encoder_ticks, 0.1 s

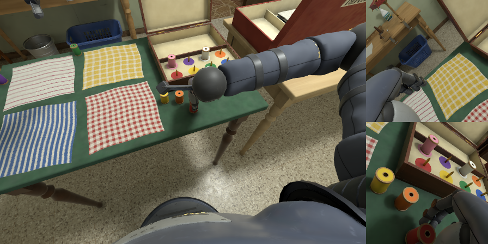R joints 90 41 -104 129 -135 87 -76, 463 -126 848, 0 0 -100, 98 -18 0, 24, tips 15 28 124, 23 66 125, 6 67 125, -10 40 58, -21 40 53. L joints 125 43 -94 97 88 -85 55, 558 177 1152, 0 0 -100, -100 0 0, 96, tips 15 12 123, 21 -106 124, 4 -106 125, -13 -107 122, -28 -104 102. Torso joints 607. Base. Head -12 58. Camera 118 -14 1304, 52 -11 -85, -21 -98 0
3073,2512,870,3517,511,3040,1179,24,15,28,124,23,66,125,6,67,125,-10,40,58,-21,40,53,3471,2532,976,3155,3049,1084,2673,96,15,12,123,21,-106,124,4,-106,125,-13,-107,122,-28,-104,102,607,0,0,2048,1912,2708

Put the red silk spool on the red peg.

3104,2517,897,3526,559,3056,1163,9,16,39,121,22,60,123,6,60,123,-10,41,57,-21,41,52,3472,2532,976,3155,3049,1084,2673,96,15,12,123,21,-106,124,4,-106,125,-13,-107,122,-28,-104,102,607,0,0,2048,1913,2707
